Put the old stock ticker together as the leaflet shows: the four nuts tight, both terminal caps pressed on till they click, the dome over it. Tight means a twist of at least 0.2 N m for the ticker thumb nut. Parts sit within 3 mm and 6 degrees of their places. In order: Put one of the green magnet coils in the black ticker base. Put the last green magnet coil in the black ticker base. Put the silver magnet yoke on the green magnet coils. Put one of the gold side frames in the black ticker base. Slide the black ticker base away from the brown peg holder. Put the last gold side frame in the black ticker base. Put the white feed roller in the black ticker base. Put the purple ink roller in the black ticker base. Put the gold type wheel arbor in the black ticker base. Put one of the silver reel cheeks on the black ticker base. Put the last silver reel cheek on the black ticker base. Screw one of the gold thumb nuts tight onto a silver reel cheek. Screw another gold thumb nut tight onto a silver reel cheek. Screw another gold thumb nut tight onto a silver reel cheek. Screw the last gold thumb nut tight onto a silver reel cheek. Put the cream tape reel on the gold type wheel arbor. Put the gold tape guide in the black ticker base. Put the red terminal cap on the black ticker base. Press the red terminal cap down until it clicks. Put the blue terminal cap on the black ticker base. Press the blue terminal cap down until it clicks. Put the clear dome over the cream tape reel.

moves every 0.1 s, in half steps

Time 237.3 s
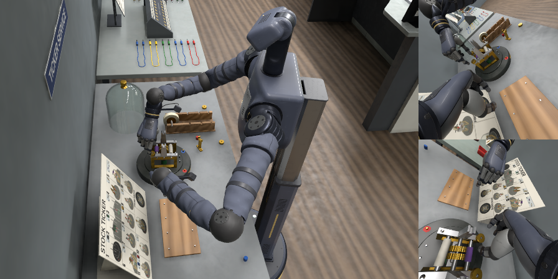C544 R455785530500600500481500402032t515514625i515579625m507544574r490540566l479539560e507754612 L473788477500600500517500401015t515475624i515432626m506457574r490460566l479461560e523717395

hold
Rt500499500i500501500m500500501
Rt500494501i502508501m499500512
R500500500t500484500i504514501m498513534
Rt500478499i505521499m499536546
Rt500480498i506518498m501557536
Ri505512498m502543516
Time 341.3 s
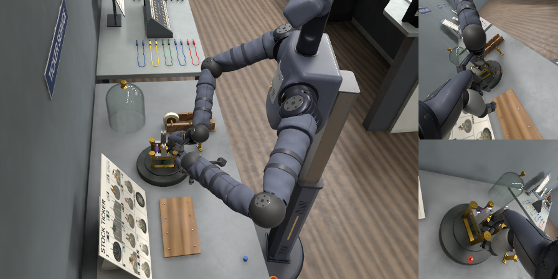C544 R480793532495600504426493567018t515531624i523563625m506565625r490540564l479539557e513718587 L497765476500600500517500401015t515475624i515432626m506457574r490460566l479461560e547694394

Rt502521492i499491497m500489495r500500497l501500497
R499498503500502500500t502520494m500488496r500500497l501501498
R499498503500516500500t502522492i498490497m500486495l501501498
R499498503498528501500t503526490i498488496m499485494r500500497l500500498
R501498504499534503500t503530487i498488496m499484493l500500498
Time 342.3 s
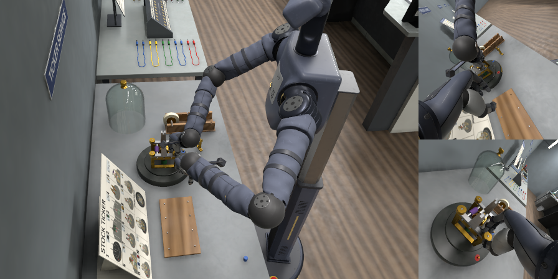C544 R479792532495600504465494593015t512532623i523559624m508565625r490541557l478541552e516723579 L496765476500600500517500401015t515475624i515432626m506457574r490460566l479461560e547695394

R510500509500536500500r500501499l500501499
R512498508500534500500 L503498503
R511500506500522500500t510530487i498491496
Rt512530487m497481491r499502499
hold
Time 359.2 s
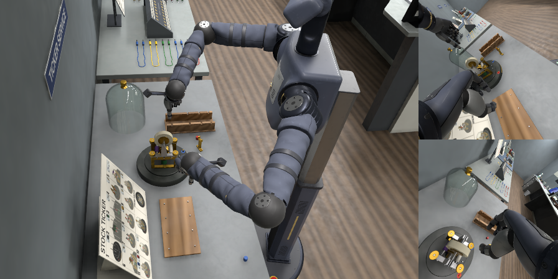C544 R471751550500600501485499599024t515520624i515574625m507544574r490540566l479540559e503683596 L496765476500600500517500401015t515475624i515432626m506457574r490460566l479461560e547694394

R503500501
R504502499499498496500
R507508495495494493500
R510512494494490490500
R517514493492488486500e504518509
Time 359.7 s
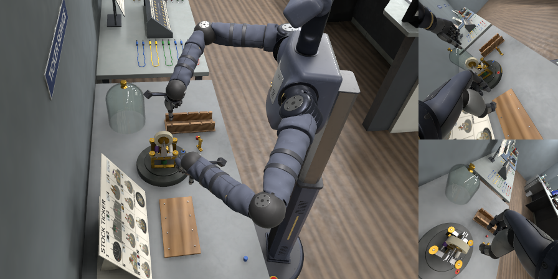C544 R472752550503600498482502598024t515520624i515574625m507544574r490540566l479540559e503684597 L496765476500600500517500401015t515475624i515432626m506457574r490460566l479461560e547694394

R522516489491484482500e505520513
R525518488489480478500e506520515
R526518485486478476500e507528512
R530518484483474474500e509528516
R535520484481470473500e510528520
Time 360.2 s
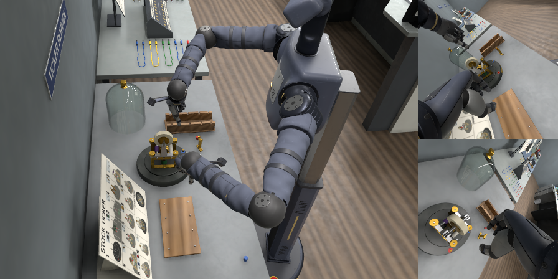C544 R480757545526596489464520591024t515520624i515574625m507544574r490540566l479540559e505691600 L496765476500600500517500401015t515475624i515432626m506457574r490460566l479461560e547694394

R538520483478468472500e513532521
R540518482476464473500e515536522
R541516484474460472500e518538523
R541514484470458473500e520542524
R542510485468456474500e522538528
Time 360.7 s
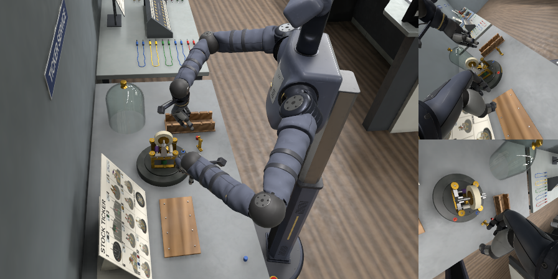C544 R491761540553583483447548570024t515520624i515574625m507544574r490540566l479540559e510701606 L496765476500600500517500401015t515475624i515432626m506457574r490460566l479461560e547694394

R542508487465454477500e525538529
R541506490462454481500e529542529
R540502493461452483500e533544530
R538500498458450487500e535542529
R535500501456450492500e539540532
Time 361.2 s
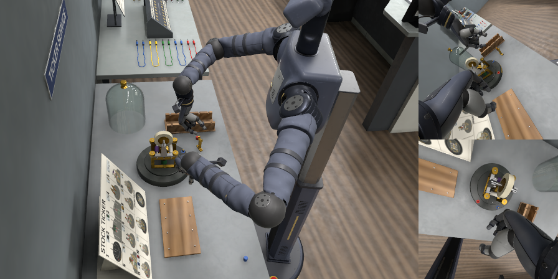C544 R504762538576564487438577514024t515520624i515574625m507544574r490540566l479540559e518712614 L496765476500600500517500401015t515475624i515432626m506457574r490460566l479461560e547694394

R532500504455450496500e541538531
R530498510455450501500e543536532
R527498513455452505500e546536533
R522498517455452512500e548534533
R519498520455452516500e551530531
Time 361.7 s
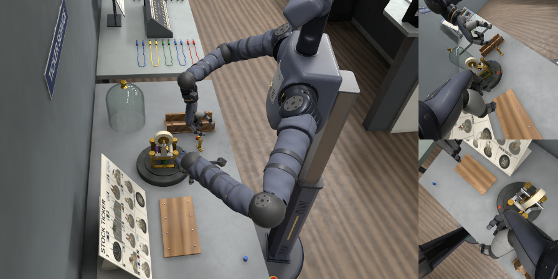C544 R512762541577563497443567453024t515520624i515574625m507544574r490540566l479540559e530722623 L496765476500600500517500401015t515475624i515432626m506457574r490460566l479461560e547695394

R516500524457456522500e553526530
R515502526460458525500e553524530
R511502528462458528500e553520530
R507502529463460532500e552516529
R506504530467462535500e554514528
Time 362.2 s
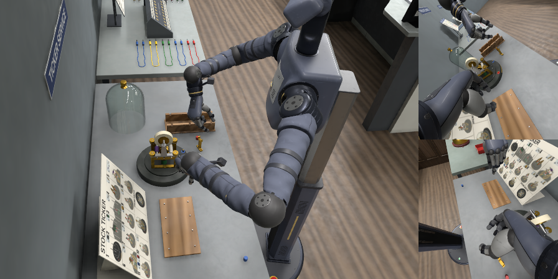C544 R515763548560580498459529414024t515520624i515574625m507544574r490540566l479540559e544728631 L496765476500600500517500401015t515475624i515432626m506457574r490460566l479461560e547694394

R504504531470464538500e552510529
R502502532473466541500e552506527
R500502532476466542500e551504525
R498502533478468543500e548500524
R497500531483470543500e546498524
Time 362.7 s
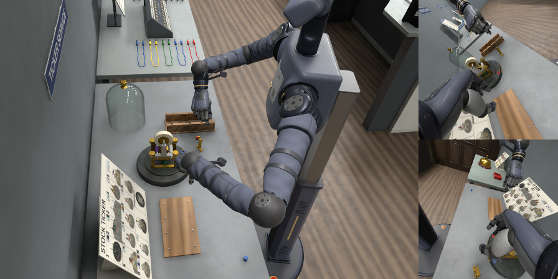C544 R514764556526596490486494401024t515520624i515574625m507544574r490540566l479540559e559729638 L496765476500600500517500401015t515475624i515432626m506457574r490460566l479461560e547694394

R497498529485472543500e543494522
R497496529489474541500e541492520
R496496527491474542500e538492519
R493496526492476540500e535492516
R493494525496478538500e532490515
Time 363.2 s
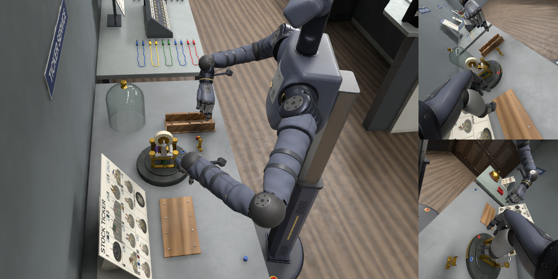C544 R511763564490598482515484403024t515520624i515574625m507544574r490540566l479540559e570727644 L497765476500600500517500401015t515475624i515432626m506457574r490460566l479461560e547695394

R494492524497478536500e529488514
R496492521498480533500e527488513
R496492517500482532500e524488512
R496492517499484530500e523490510
R497490514500484526500
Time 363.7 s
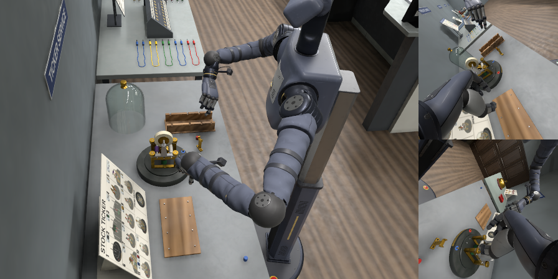C544 R509761569465591477535490407024t515520625i515574625m507544574r490540566l479540559e577724647 L496765476500600500517500401015t515475624i515432626m506457574r490460566l479461560e547694394

R498492512502486521500
R497494510501490519500
R497494508500492515500
R499494507501492513500
R500496504501494508500
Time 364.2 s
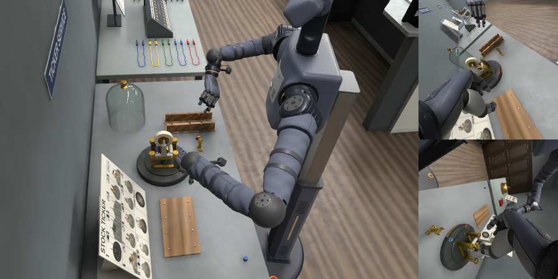C544 R507758572451583473547499412024t515520624i515574625m507544574r490540566l479540559e581721650 L496765476500600500517500401015t515475624i515432626m506457574r490460566l479461560e547694394

hold
R500500500501500502500
R500500500
hold
hold
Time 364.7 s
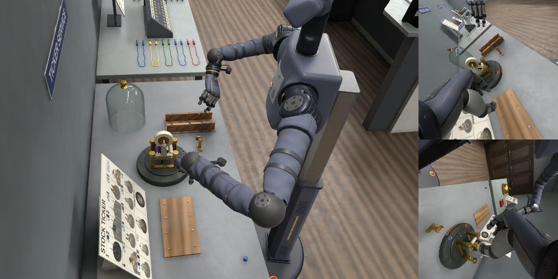C544 R507758572450582472548500412024t515520625i515574625m507544574r490540566l479540559e581721650 L496765476500600500517500401015t515475624i515432626m506457574r490460566l479461560e547694394

R500514500
R500530500
R500550500
R500568500
R500584500
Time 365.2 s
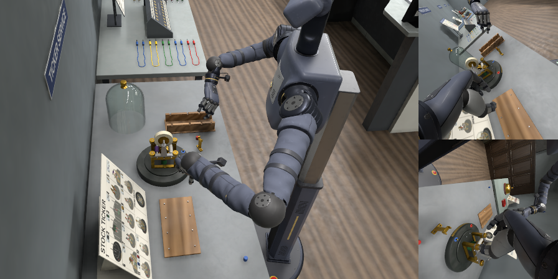C544 R507768572450582472548500412024t515520625i515574625m507544574r490540566l479540559e583725647 L496765476500600500517500401015t515475624i515432626m506457574r490460566l479461560e547694394

R500592500
R503594501
R503592501
R500582500
R500570500
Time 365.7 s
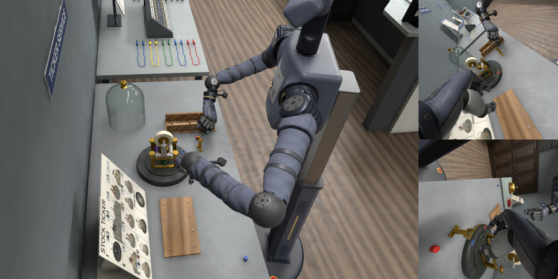C544 R507795572450582472548500412024t515520625i515574625m507544574r490540566l479540559e585734640 L497765476500600500517500401015t515475624i515432626m506457574r490460566l479461560e547694394

R500550500502498499500
R502530499
R500512500500500500500
hold
hold
hold
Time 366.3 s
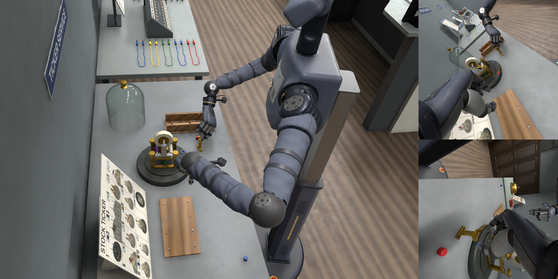C544 R507801572450582472549500413024t515520625i515574625m507544574r490540566l479540559e584736637 L497765476500600500517500401015t515475624i515432626m506457574r490460566l479461560e547694394

R503516501
R503532501500502500500
R502534499
R502526499
R502514499
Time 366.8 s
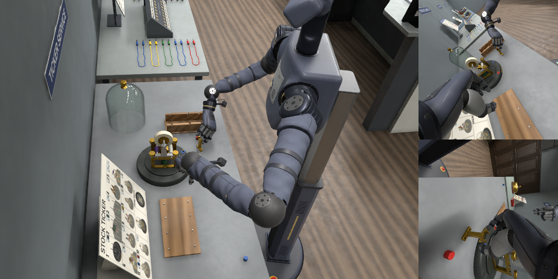C544 R508807572450582472548500412024t515520624i515574625m507544574r490540566l479540559e584739634 L496765476500600500517500401015t515475624i515432626m506457574r490460566l479461560e547694394

hold
hold
Rt500505500i500495500
Rt500512500i500488500
Rt501505499i501495499
Rt500502500i500497500
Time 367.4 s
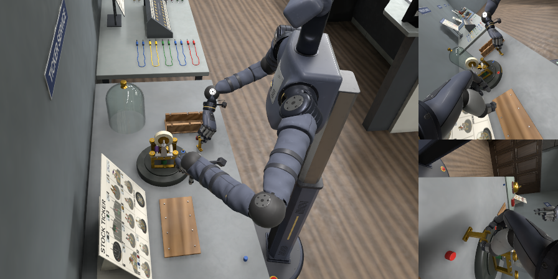C544 R508808572450582472548500412014t515526625i515567626m507544574r490540566l479540559e584739634 L496765476500600500517500401015t515475624i515432626m506457574r490460566l479461560e547694394

Rt500503499i500496499
Rt501508498i501490498m500500498r500500498l500500499
Rt501513497i502486497m500500497r500500497l500500497
Rt501513497m500500497
Ri502487497m500500497r500500497l501500498
Rm500500497r500500497l501501498
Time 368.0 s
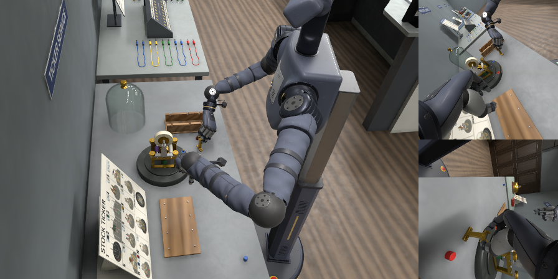C544 R508808572450582472548500412012t515527624i516565626m507544570r490540562l479540556e584739634 L496765476500600500517500401015t515475624i515432626m506457574r490460566l479461560e547694394

Rm500500497l501501498
Rm500500497r500500497l500500498
Rm500500497l500500498
Rm500500497r500501497l500500498
hold
R500498500m500501498l500501498
R498486501m500501498r499501498
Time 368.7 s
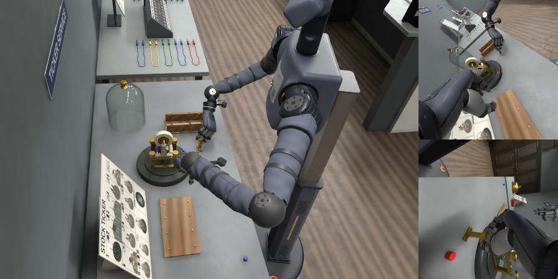C544 R508808572450582472548500412012t515527624i516565626m507544564r490541557l479541552e584739634 L496765476500600500517500401015t515475624i515432626m506457574r490460566l479461560e547694394

R498468501
R495446493500502500500
R488434481500508500500
R467448455500516500500
R449472432500524500500e474536457
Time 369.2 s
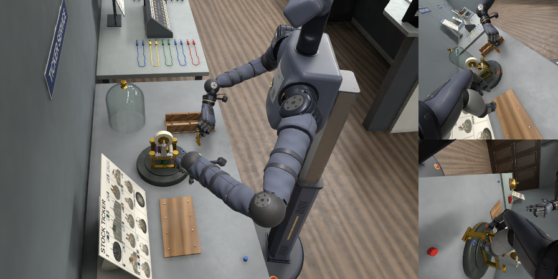C544 R504795567448582476542500409013t515527624i516565626m507545563r490542556l478541551e583737636 L497765476499600500517500401015t515475624i515432626m506457574r490460566l479461560e547694394

R442484420500528500500
R439486419500530500500
R443486422498530501500
R450490429498526501500
R465502450501518502500
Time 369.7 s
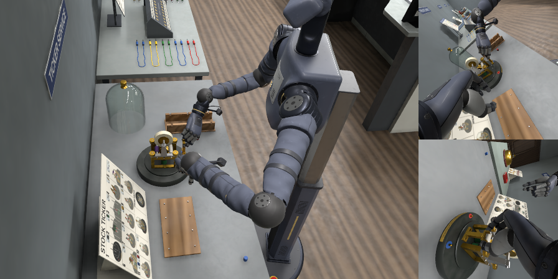C544 R488792547444582490517500401013t515527624i516565626m507545563r490542556l478541551e574749618 L496765476500600500517500401015t515475624i515432626m506457574r490460566l479461560e547694394

R480514471501510502500
R494512490
R499506498500502500500
hold
hold
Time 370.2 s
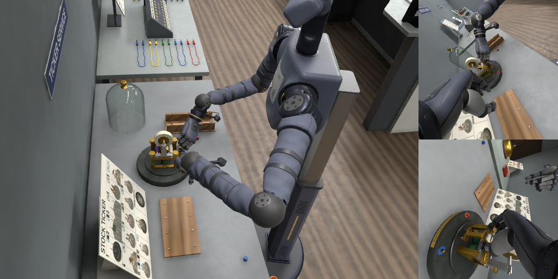C544 R485794543443582493512500401013t515527624i516565626m507545563r490542556l478541551e572751613 L496765476500600500517500401015t515475624i515432626m506457574r490460566l479461560e547694394

hold
R501504502498500501500
R501508502496500501500
R501510504
R501510504498500501500
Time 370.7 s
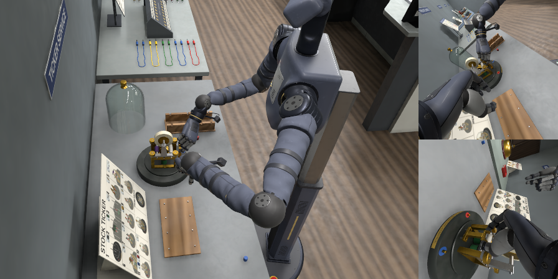C544 R485796543443582492512499401013t515527624i516565626m507545563r490542556l478541551e573751613 L496765476500600500517500401015t515475624i515432626m506457574r490460566l479461560e547694394

R500512500
R500510500
R500510500
R502510499
R502506499
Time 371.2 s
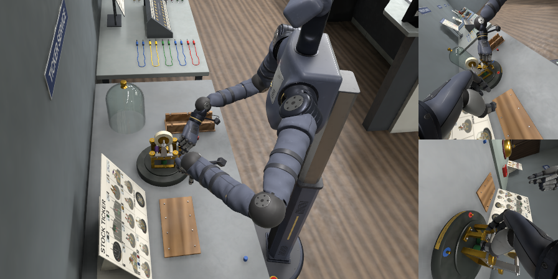C544 R485799543443581492512498401013t515527624i516565626m507545563r490542556l478541551e573751613 L496765476500600500517500401015t515475624i515432626m506457574r490460566l479461560e547694394

hold
R500500500500498500500
R500500500
hold
Rt502510498i501491497r500501500
Rt500503499i500497499
Rt500499500i500501500r500499500
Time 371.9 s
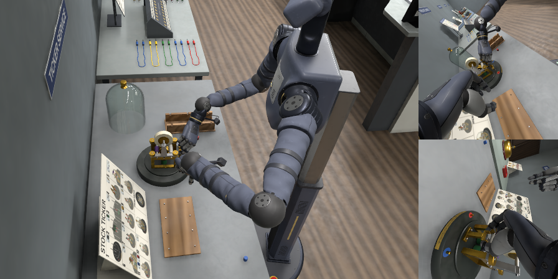C544 R485799543443581491512498401014t515527624i515566625m507545563r490542556l478541551e573751613 L496765476500600500517500401015t515475624i515432626m506457574r490460566l479461560e547694394

Rt500498500i500502500r500499500
Rt500497500i500503500
Rt500496500i500504500
R500500500t500495500i500506500m500499505r500499504l500500503
Rm500499506r500499503l500499503
Rm499500506r500499507l501498506
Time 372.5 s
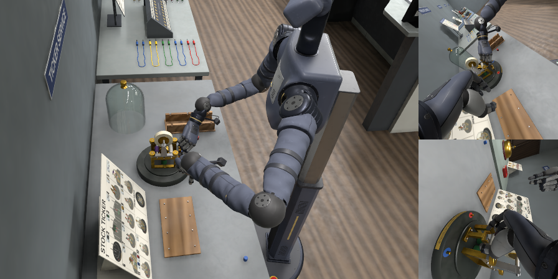C544 R485799543443581491512498401022t515521624i515573626m507544567r490540559l478541553e573751613 L496765476500600500517500401015t515475624i515432626m506457574r490460566l479461560e547694394

R500500500m499500506
R500498500m500500505l500500503
R500486500m500500502r500500502l500500502e505502496
R501470502t501504500i500496500m500500502r500500502l500500502
R502452506t501505500i500495500
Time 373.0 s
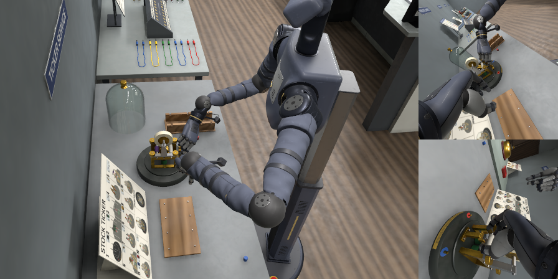C544 R485796543443581491513498401023t515521624i515573626m506544573r490540565l479539559e573751613 L496765476500600500517500401015t515475624i515432626m506457574r490460566l479461560e547694394

R505444513t500505500
R516476541t500504499i500496499
R528518569t500501500i500499500
R535538583502502499500t500503499i500495499
R535542583t501506499i501492498m500500497r500501498l500500498e547474548
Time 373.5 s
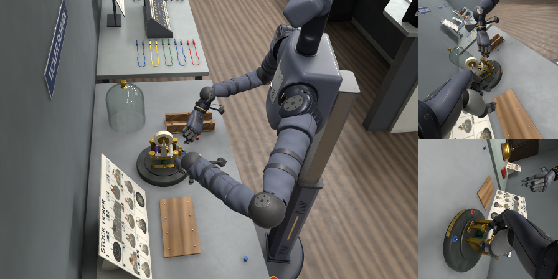C544 R491793556443582492512499401014t515526624i516568625m506544574r490540566l479539559e580746624 L496765476500600500517500401015t515475624i515432626m506457574r490460566l479461560e547694394

R535542581t500498500i500501500m500500501r500500501l500499500e543474543
R535542581t499497501i499504501m500500501r500500501l500500501e538470541
R533542582502500499500t499496501e535470538
R532544580e532474530
R532544574502500499500e527480519
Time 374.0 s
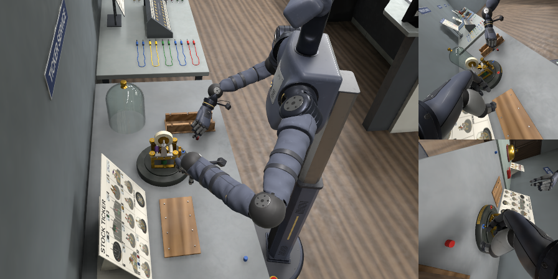C544 R500805579443582493512499401016t515525624i515568625m506544574r490540566l478539560e590738634 L496765476500600500517500401015t515475624i515432626m506457574r490460566l479461560e547695394

R526544565
R517542538
R509536516
R501520504
hold
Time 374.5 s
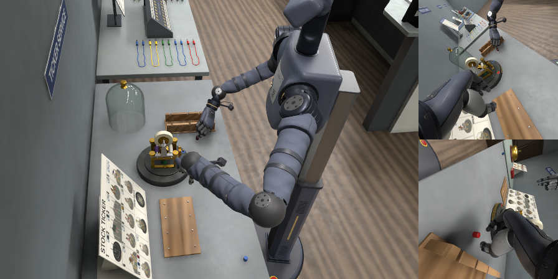C544 R505815588443582493512500401016t515525624i515568625m506544574r490540566l478539560e593738634 L497765476500600500517500401015t515475624i515432626m506457574r490460566l479461560e547694394

hold
hold
R502518499
R502534499
R501532497
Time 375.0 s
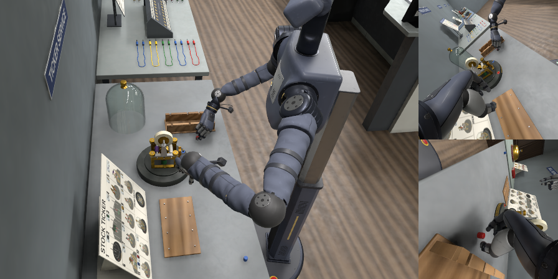C544 R505819588443582493512500401016t515525624i515568625m506544574r490540566l478539560e593740632 L497765476500600500517500401015t515475624i515432626m506457574r490460566l479461560e547694394

R500524500
R500514500
hold
hold
Rt500504500i500496500
Rt500505500i500495500
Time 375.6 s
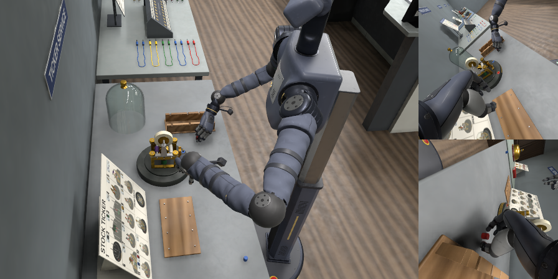C544 R504822588443582493512500401015t515526624i515568625m506544574r490540566l478539560e592741630 L497765476500600500517500401015t515475624i515432626m506457574r490460566l479461560e547694394

Rt500505500i500495500
Rt500504500i500495500
Rt500504500i500495500
Rt500504500i501494500
Rt500504500
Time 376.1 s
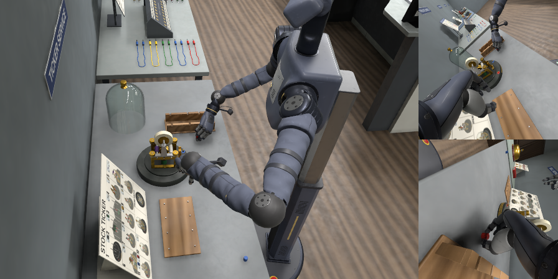C544 R504822588443582493512500401005t515532624i515560626m506544574r490540566l478539560e592741630 L496765476500600500517500401015t515475624i515432626m506457574r490460566l479461560e547694394

Rt500502499i500497499
Rt501506498i501493497m500500498r500500498l501500498
Rt501510497i502489496m500500497r500500497
Rt501511496m500500497r500500497l501500497
Rt501512497m500500497r500500497
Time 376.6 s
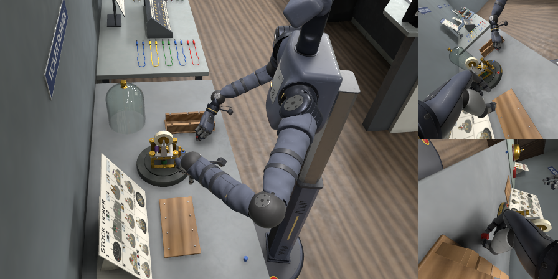C544 R504822588443582493512500401003t515533624i516558625m506544572r490540564l479539558e592741630 L496765476500600500517500401015t515475624i515432626m506457574r490460566l479461560e547694394

Rt501511497i501490497m500500497r500500497l501500497
Rm500500497r500500497
Ri501489496m500500497r500500497l500500498
Rm500500497r500500497l500500498
hold
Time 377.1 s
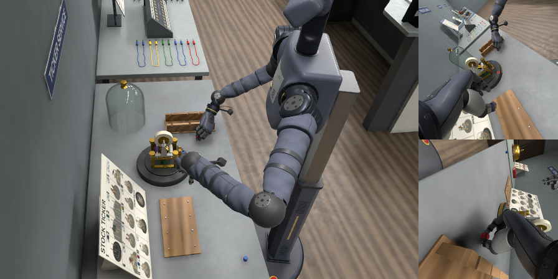C544 R504822588443582493512500401002t515534624i516558625m506544567r490540559l479540554e592741630 L496765476500600500517500401015t515475624i515432626m506457574r490460566l479461560e547694394

R502498499m500500497r500501498l500501498
R500486500
R499472498
R496464480m500501498r499501499l500501499
R492464454
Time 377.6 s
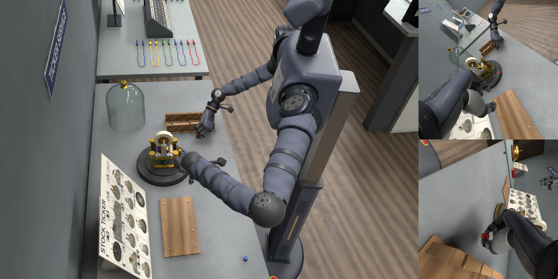C544 R504817586443582493512500401003t515534624i516558625m507545564r490541557l479541552e593739632 L496765476500600500517500401015t515475624i515432626m506457574r490460566l479461560e547694394

R485472431
R481482411r500501499
R479486405
R479488405
R481488404
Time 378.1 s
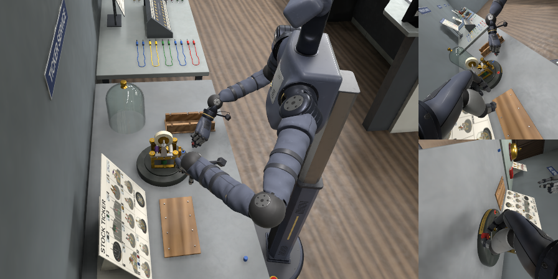C544 R499811563443582493512500401003t515534624i516558625m507545563r490542556l478541551e587745625 L496765476500600500517500401015t515475624i515432626m506457574r490460566l479461560e547694394

R481488404
R482488406e479534431
R480488407e479532426
R481490411e478526429
R482492419
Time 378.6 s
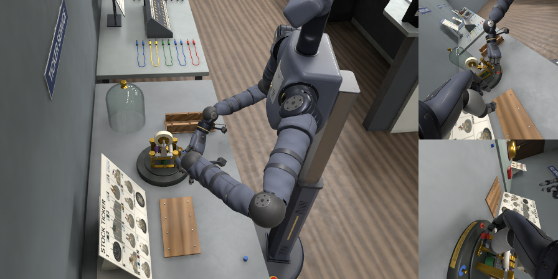C544 R493808537443582493511500401003t515534624i516558625m507545563r490542556l478541551e580754606 L496765476500600500517500401015t515475624i515432626m506457574r490460566l479461560e547694394

R490504442
R494514468
R499512487
hold
hold
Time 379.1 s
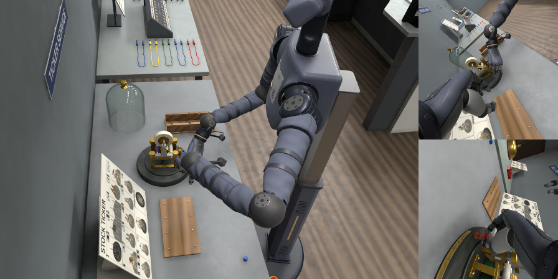C544 R492810529443582493512500401003t515534624i516558625m507545563r490542556l478541551e578756599 L496765476500600500517500401015t515475624i515432626m506457574r490460566l479461560e547694394

R500500500
hold
R498506501499500503500
R498510501495500504500
R499512503495500504500
